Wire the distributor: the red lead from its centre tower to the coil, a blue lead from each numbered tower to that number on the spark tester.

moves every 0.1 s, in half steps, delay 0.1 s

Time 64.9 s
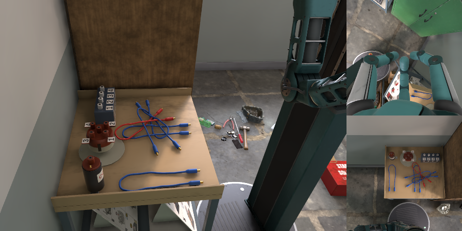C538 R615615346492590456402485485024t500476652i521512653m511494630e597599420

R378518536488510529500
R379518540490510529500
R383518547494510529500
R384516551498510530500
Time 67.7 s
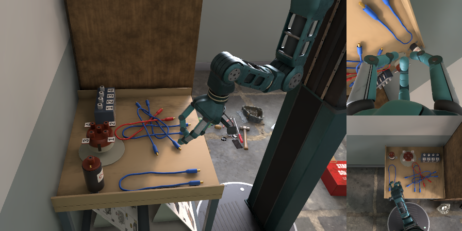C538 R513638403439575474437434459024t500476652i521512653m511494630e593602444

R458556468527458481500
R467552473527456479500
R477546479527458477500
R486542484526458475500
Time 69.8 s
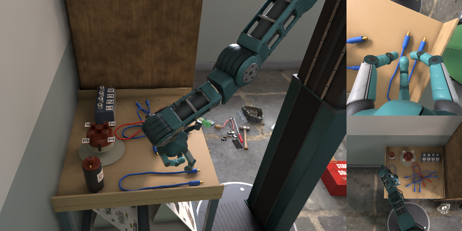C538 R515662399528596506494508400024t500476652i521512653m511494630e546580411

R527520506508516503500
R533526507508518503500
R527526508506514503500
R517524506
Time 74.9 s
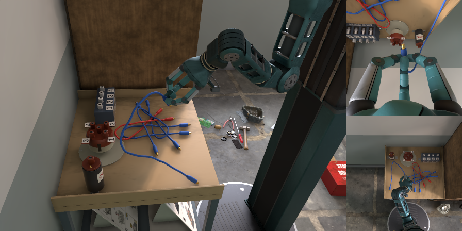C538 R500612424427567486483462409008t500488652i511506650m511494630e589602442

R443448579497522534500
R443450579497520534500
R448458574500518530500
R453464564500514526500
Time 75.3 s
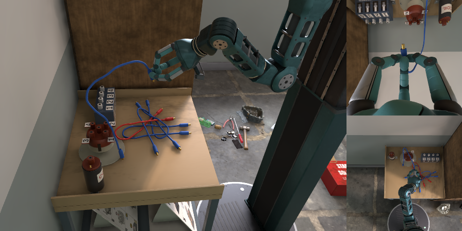C538 R488600440412548497479456413008t500488652i511506650m511494630e587602442

R466476546500510518500
R478484529500508512500
hold
R497498504
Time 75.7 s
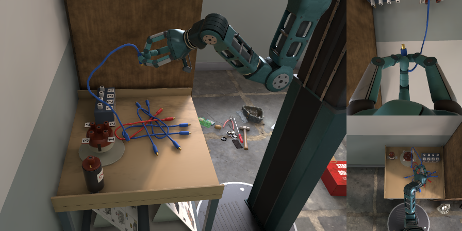C538 R481594451407536504478453415008t500488652i511506650m511494630e585602443

hold
hold
hold
hold
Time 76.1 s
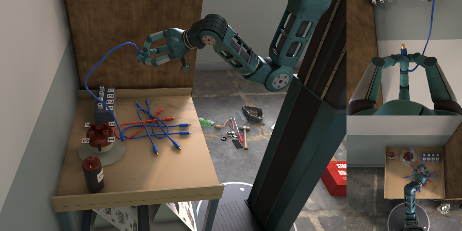C538 R480594451406535505478453414008t500488652i511506650m511494630e585602443

R501500508498500500500
R502498518
R501498536498498498500
R501498555496498497500
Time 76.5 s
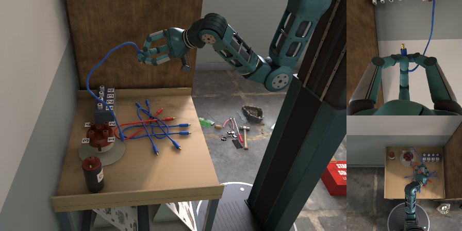C538 R480594453407535505478453415008t500488652i511506650m511494630e585602443

R498496576494498497500
R498496591494498497500
R497496598
R495502598496500499500
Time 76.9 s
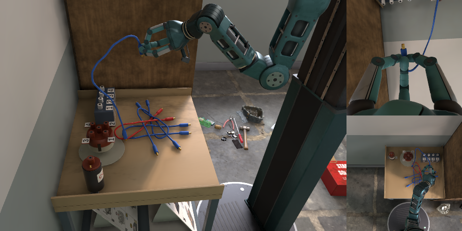C538 R480594467407537502478450416008t500488652i511506650m511494630e583601445

R486512587498500502500
R476526571497502504500
R461542549
R450556529
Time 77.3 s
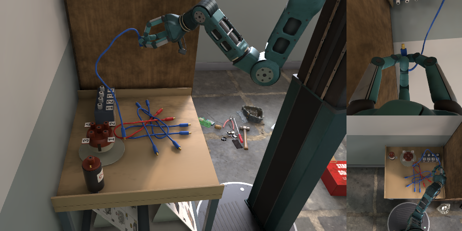C538 R477596485407537501479448417008t500488652i511506650m511494630e580601449

R440568514
R435576503500502500500
R434578499
R436574497
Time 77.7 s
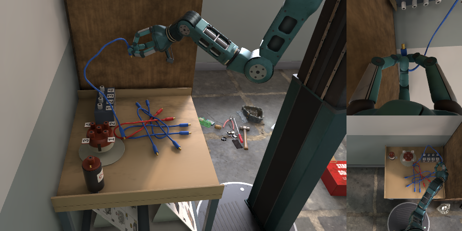C538 R466609489407536501479448417008t500488652i511506650m511494630e574600451

R446564497502498500500
R456550496
R470534498500498500500
R482520500
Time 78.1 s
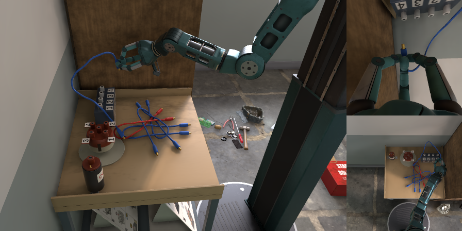C538 R454622489407536501480448417008t500488652i511506650m511494630e567597453

R492508499
hold
hold
R500500500
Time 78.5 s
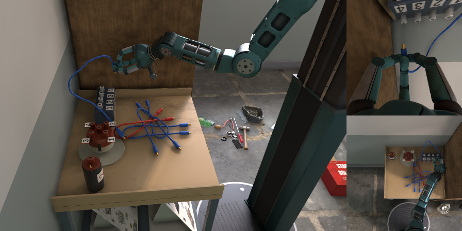C538 R452625489407536500480448417008t500488652i511506650m511494630e565597453

R500502500
R500512500e500510500
R500526500e500526500
R500536500e500538500
R500534500e500538500
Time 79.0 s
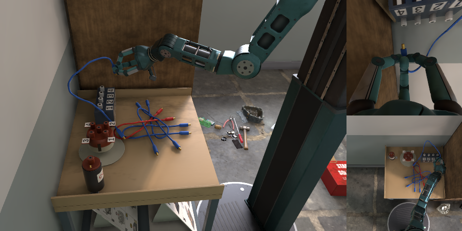C538 R452628489407536500480448417008t500488652i511506650m511494630e565599453

R500522500e500526500
hold
hold
hold
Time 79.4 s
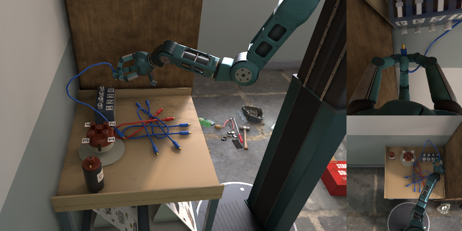C538 R452633489407536500480448417008t500488652i511506650m511494630e565604453

R494500497498504498500
R486502496498510498500
R473502492498520498500
R463502491498530498500
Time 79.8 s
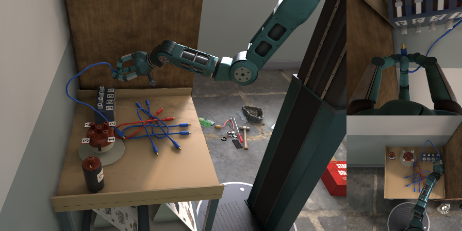C538 R451633488407537503477448418008t500488652i511506650m511494630e563603453

R457504488500532500500
R459508490502530502500
R469514494502522502500
R476516499502514502500
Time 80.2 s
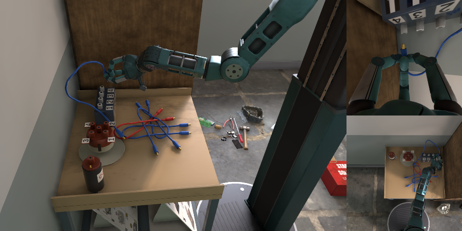C538 R443634487410537522461448424008t500488652i511506650m511494630e553599451

R488516500
R494510501
R498504500
hold
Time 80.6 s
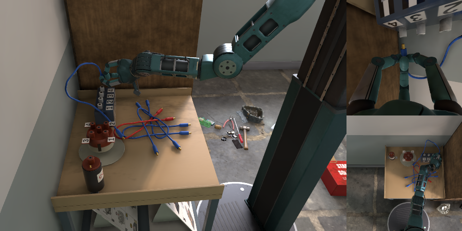C538 R440637487411536528456448426008t500488652i511506650m511494630e548596450

hold
R500506500499500504500
R498512502501502508500
R498518502500502512500
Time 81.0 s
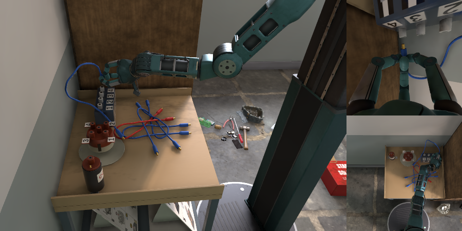C538 R439637487410535527457448426008t500488652i511506650m511494630e548596450

R498520500500500514500
R500522500499500510500
R500520500
R500516500
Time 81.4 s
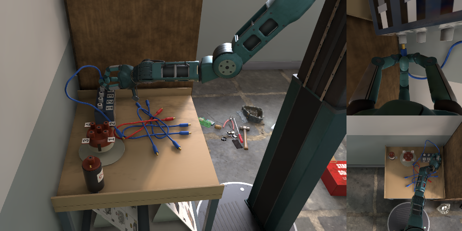C538 R439641487408527528461444427008t500488652i511506650m511494630e548596450

R502520498500500498500
hold
hold
hold
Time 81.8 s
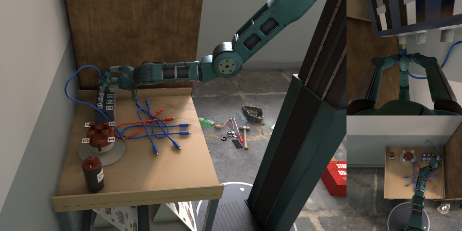C538 R439641487407525528462443427008t500489651i511506650m511494630e547595450

R500510500
R500502500
R500492500
R498486500
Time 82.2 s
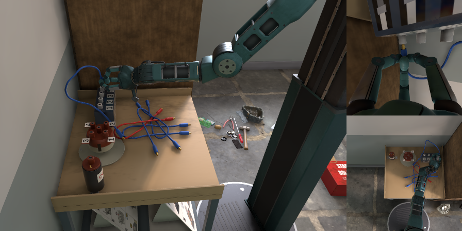C538 R439641487408526528461444427008t500489652i511506650m511494630e547596450

R496488501
R498498502
R498510502
R500520500
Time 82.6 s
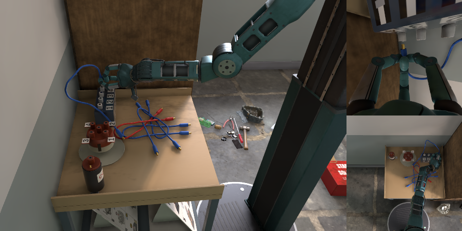C538 R438639487408527528461444427008t500488652i511506650m511494630e547596450

R498520500
R498516500
hold
hold
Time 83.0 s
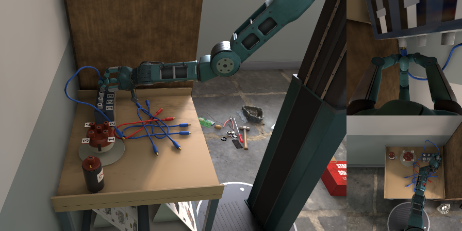C538 R438642487408526528461444427008t500489652i511506650m511494630e546595450

R500508500
hold
hold
R502514500
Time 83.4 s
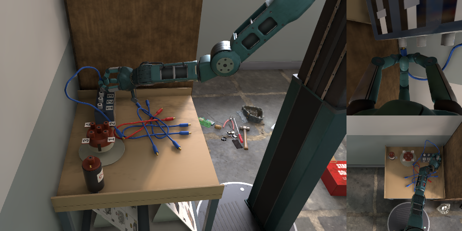C538 R438642487408526528461444427008t500489652i511506650m511494630e546595450

R502522500
R500530500
R500534498
R501532496
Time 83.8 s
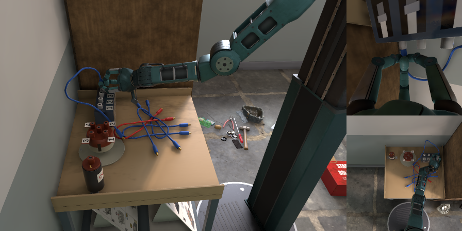C538 R438644487408525528462444427008t500489651i511506650m511494630e544594450

R499532494
R500534498
R501534504t500502500
R501536504t500505498
